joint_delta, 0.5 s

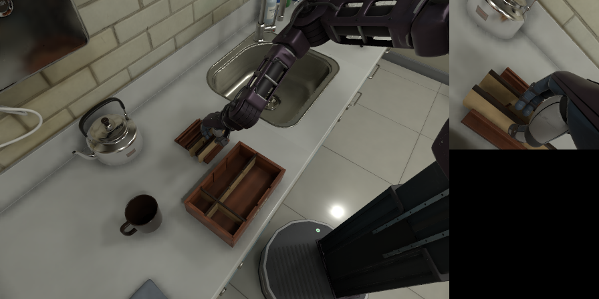R joints 49 58 -89 93 21 -65 110, 463 -341 75, 0 0 -100, 70 -71 0, 19, tips 13 24 104, 20 55 105, 5 56 105, -9 34 55, -18 33 50. Torso joints 916. Base. Camera 501 129 727, -9 -54 -84, -99 13 2

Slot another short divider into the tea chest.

R479477500460482523512490t500504500i500494500m500494500r500499500l501500499 B500500500
